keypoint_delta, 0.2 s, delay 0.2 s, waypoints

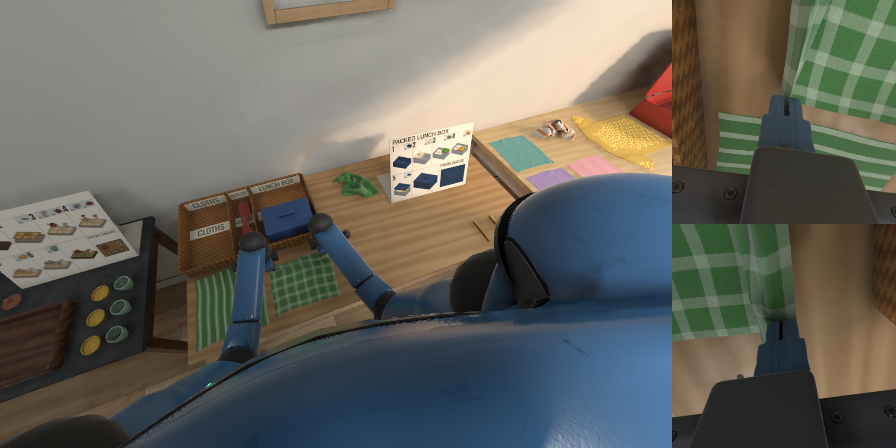R -52 820 373, -2 100 5, -32 -6 95, 1. L -251 824 309, -1 100 5, 32 5 -94, 2. Base. Camera 1656, 0 85 52, 100 0 0

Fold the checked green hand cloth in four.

R513485453497500513501499504 L512487457494499513498498505 B500500500
